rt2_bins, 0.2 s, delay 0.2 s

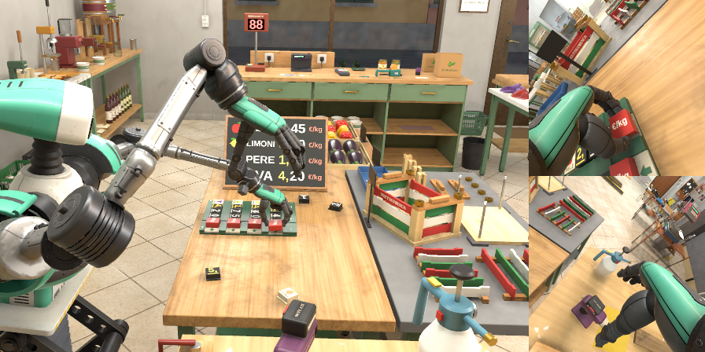R 515 -153 462, 0 0 -100, 100 0 0, 96, tips 15 -12 123, 21 106 124, 4 106 125, -13 107 122, -28 104 102. L 548 493 44, 10 10 -99, -100 1 -10, 39, tips 15 -19 124, 24 -72 125, 6 -73 125, -10 -43 56, -22 -41 51. Base. Camera 524 -1048 775, -1 94 -35, 100 2 2

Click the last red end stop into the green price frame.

0 128 128 128 128 128 128 0 128 128 128 128 128 128 128 128 128 128 128 128 128 128 128 128 136 126 128 128 128 192 128 129 129 128 127 128 128 127 128 128 128 128 128 128 128 128 128 128
